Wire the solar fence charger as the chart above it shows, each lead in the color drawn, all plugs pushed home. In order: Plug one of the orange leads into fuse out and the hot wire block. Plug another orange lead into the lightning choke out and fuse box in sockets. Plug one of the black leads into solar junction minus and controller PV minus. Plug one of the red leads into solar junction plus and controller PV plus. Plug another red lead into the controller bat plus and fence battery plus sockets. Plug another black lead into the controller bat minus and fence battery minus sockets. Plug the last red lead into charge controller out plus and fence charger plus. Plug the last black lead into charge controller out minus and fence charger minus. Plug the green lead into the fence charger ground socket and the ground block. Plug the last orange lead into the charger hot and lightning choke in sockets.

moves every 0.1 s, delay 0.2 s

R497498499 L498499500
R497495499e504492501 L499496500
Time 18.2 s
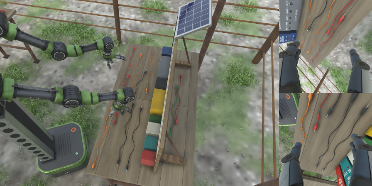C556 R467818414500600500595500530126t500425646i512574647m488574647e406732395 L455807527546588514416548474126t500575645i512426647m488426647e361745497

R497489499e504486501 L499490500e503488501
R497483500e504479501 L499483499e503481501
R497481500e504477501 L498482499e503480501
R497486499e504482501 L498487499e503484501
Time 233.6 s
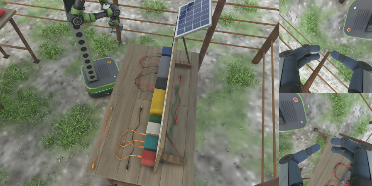C556 R450819641532593517588464531024t500479630i512520631m488520631e371752599 L418820731536593507413536467025t500522630i512480631m488480631e330752713

B500506489
B501509484
B501513479
B501516474
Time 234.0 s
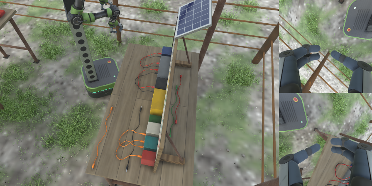C556 R449819641533593516589464528024t500479630i512520631m488520631e369752602 L419819731536593506412536470025t500522630i512480631m488480631e331752717

B502518468
B502521463
B502524459
B503526454
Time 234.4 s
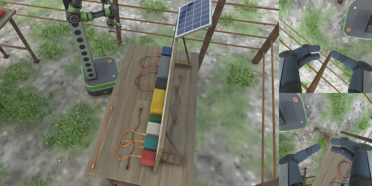C556 R445819642534593513591464521024t500479630i512520631m488520631e361752610 L423819734536593503410536476025t500522630i512480631m488480631e334752728

B504528449
B503531445
B503534442
B504536438
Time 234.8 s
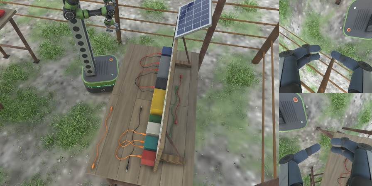C556 R438819644536593508593464506024t500479630i512520631m488520631e350752625 L431819739536593497407536492025t500522630i512480631m488480631e341752745

B505538434
B505540430
B505541427
B506543424
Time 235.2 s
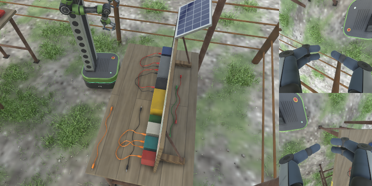C556 R430819647536593502593464491024t500479630i512520631m488520631e340752646 L439819742535593491407536507025t500522630i512480631m488480631e355752766

B506544422
B506546420
B506547418
B507548416
